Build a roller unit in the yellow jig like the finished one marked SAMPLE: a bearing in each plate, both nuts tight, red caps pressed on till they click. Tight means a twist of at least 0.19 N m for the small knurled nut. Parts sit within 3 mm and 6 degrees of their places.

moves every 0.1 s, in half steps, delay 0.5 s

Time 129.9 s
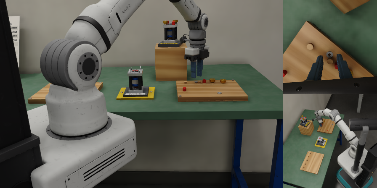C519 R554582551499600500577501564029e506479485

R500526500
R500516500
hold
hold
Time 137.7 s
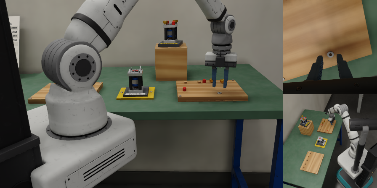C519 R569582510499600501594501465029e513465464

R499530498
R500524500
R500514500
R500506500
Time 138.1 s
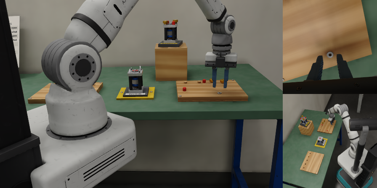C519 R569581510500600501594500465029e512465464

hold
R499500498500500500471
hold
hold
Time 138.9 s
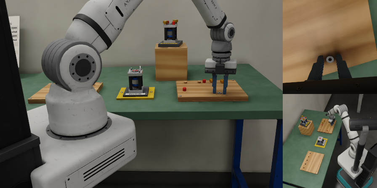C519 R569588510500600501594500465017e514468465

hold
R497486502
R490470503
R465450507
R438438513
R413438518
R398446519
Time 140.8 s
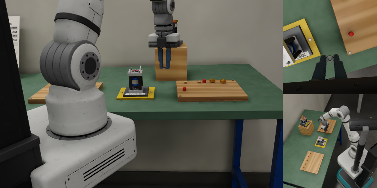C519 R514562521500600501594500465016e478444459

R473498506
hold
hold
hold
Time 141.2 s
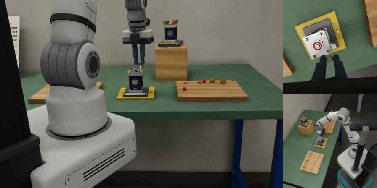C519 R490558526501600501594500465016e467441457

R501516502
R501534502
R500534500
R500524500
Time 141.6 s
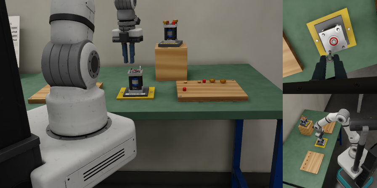C519 R483558527500600501594500465016e464441457

R499518498
R500518500
R500516500
R500514500
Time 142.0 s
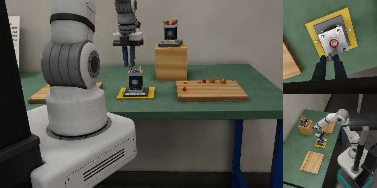C519 R483563528500600500594500465016e465442460

R500508500
hold
hold
R500500500500500500514
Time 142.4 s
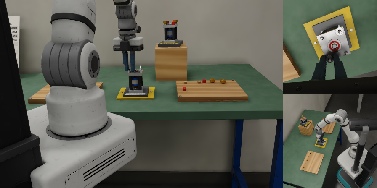C519 R483567528500600501594500465016e466443463

R500500500500500500509
hold
hold
hold
hold
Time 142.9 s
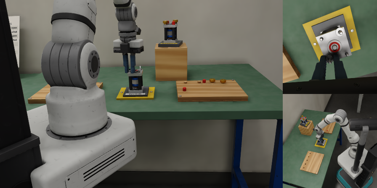C519 R483568528500600501594500465016e466444463

hold
hold
R500486500
R503472501
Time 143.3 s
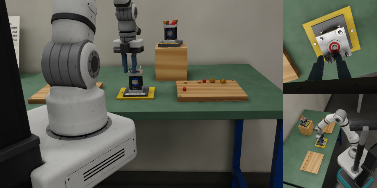C519 R483568528500600501594500465025e466444463

R514454501500496500500
R534448506500488500512
R569464516500476500500
R598488522500466500500
R612508526500460500500
R613514525499460498500
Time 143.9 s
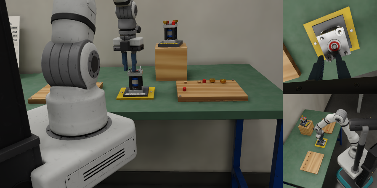C519 R483564528500600501594500466025e466442460

R613516525499460498500
R613520525499460498500
R613524527502460499500
R612524526502460499500
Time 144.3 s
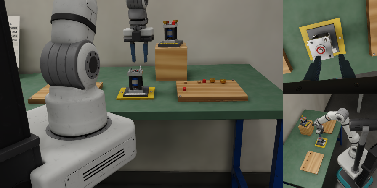C519 R496558531499600501598501481037e470443461

R611526524501462497500
R611528524501462497500
R609532525499462498500
R609534525500462500500
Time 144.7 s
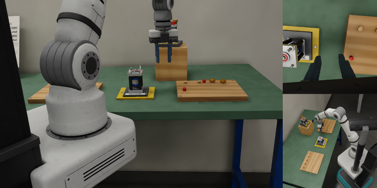C519 R520561536499600500599501511037e483451468

R604540523502464499500
R594542522502466499500
R565536516501476497500
R537530509501488497500
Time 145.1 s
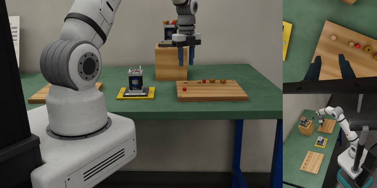C519 R547567542499600500591500542037e500466477

R514514504501494497500
hold
R498500501500500500500
hold
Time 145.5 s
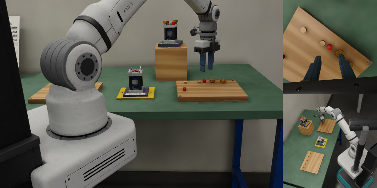C519 R566574546499600500578501562037e511479481

hold
R500516500
R499532498
R499538498
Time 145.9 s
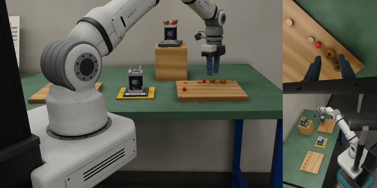C519 R571578547500600500574500567037e514485483

R500530500
R500516500
hold
hold
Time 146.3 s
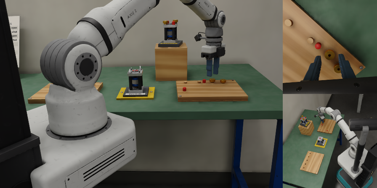C519 R571581547500600500574500567037e514486483

R500498500500500500463
hold
hold
hold
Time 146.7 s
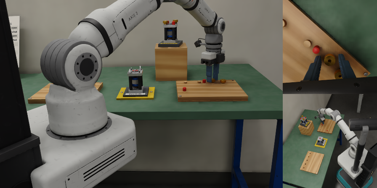C519 R571586547500600500574500567037e515488484

hold
hold
hold
hold
R499488498
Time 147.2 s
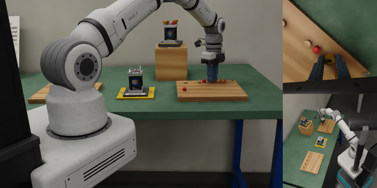C519 R571586547500600500574500567024e515489484

R497472499
R483450498500498500500
R463434496500494500500
R433430492500490500500
R411436489500488500500
R396448488500486500500
R392456488498484501500
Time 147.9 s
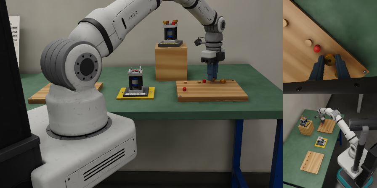C519 R571584547499600500574500567023e514487484

R391462487498484501500
R389466488501484502500
R388470486501484502500
R388474486498482501500
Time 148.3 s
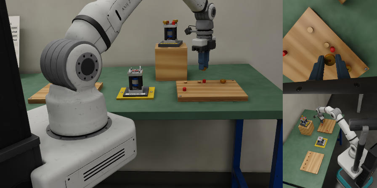C519 R556569546500600501569499572023e502468479

R387478489498482501500
R387480489498484501500
R391482487501484502500
R399484489501484502500
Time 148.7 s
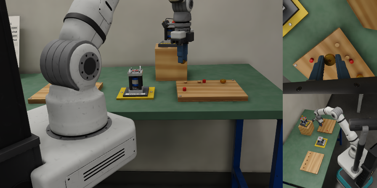C519 R532561543500600501560499580023e488455473

R423488491498488501500
R451494496498494501500
R478496499
R493498500
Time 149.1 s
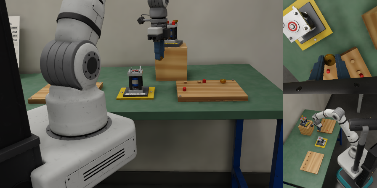C519 R508556540500600500550500587023e475448467

hold
R500500500
R502504499
R500522500
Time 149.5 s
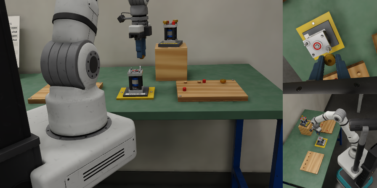C519 R494554539500600500543500590023e470445465

R500540500
R500540500500498500500
R500528500
R499520498
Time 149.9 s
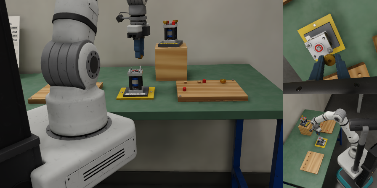C519 R493554539499600500543500590023e469445465

R500518500
hold
R500502500
hold
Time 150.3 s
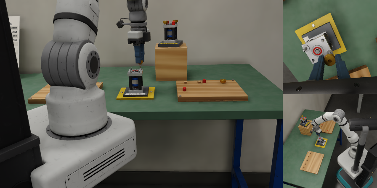C519 R493562539499600500542500591023e471447468

hold
R500500500500526500500
R500500500500556500500
R500500500500586500500
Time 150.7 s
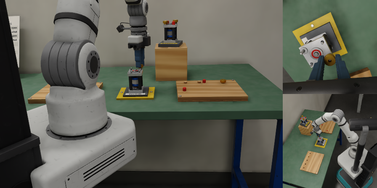C519 R493564539499600500542500591023e471448469

R500500500500606500500
R500500500500614500500
R500500500502616499500
R500500500502616499500
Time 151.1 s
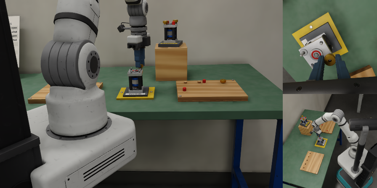C519 R493564539499600500554500584023e471448469

R500500500500616500500
R500500500500616500500
R499500498500616500500
R498500501500616500500
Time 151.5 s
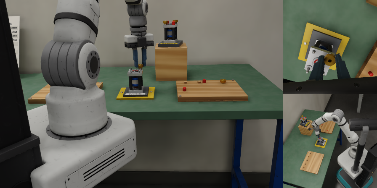C519 R493564539500600500597500523023e471448469

R498500501502616499500
R498500501502618499500
R498500501500618500500
R498502501501616502500
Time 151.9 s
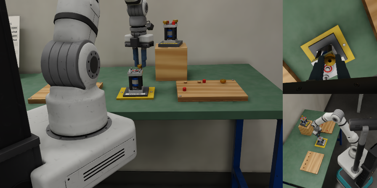C519 R493565539500600500574500433023e471448469

R498502501503616501500
R498502501500616500500
R498502501500616500500
R498502501502616499500
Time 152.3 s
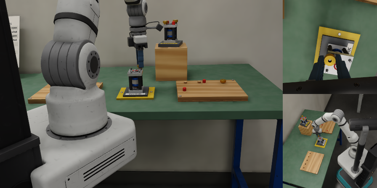C519 R493565539501600500497500400023e471448469

R498502501502614499500
R498502501502596499500
R499502503502572499500
R499500503502540499500
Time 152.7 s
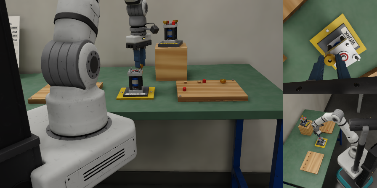C519 R493565539500600499423500436023e471448470

hold
hold
hold
R499502503500500500515
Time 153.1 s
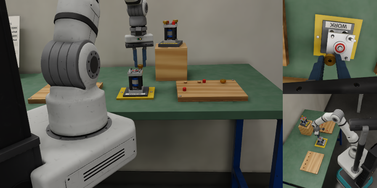C519 R493565539500600499400500496023e471448470

R499502503500500500509
hold
R500500500
R501498497502484499500
R501500497500458500500
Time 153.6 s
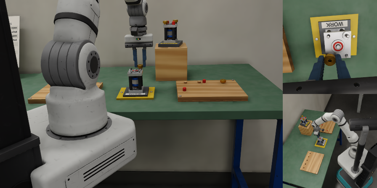C519 R493565539500600499400500508023e471448470

R500500500500428500500
R501500502500402500500
R500498500500386500500
R500500500500382500500
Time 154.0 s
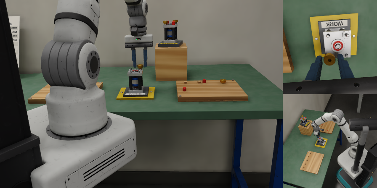C519 R493565539500600499400500504032e471448470

R500500500500382500500
R500500500500380500500
R500498500500380500500
R500498500500380500500
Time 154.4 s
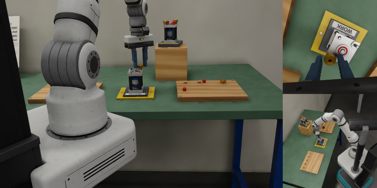C519 R493565539500600500413500450032e471448470

R500500500500382500500
R500500500500382500500
R499500498499380498500
R499500498499380498500
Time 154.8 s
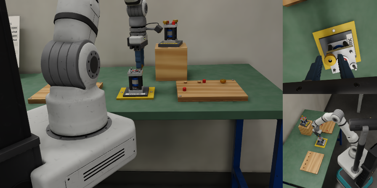C519 R493565539501600500494500400032e471448469

R500500500500398500500
R500498500500430500500
R500498500500452500500
R500500500500460500500
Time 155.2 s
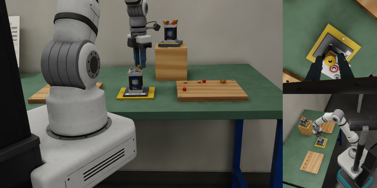C519 R493565539500600501573500432032e471448469

R500500500500462500500
R500500500500460500500
R500500500500460500500
R500500500500462500500
